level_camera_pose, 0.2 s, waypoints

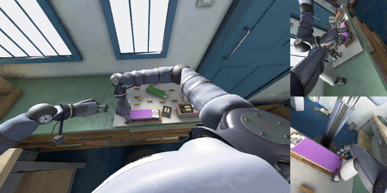R -95 548 248, 12 99 0, 8 -1 -100, 73, tips 16 2 124, 24 90 126, 6 90 125, -10 41 59, -22 40 55. L -260 488 238, -5 92 39, -95 8 -30, 72, tips 15 -3 124, 24 -90 125, 6 -90 126, -10 -40 66, -21 -39 60. Base. Head -23 55. Camera 597, 0 82 58, 100 0 0
R476637312512599500508499400073t500500500i500500500m500500500r500500500l500500500 L435622310495592539405508470072t500500500i500500500m500500500r500500500l500500500 B500500500 E500500

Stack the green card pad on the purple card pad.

R476637312512599500508499400072t499501500i500501500m500501500r500499504l500500501
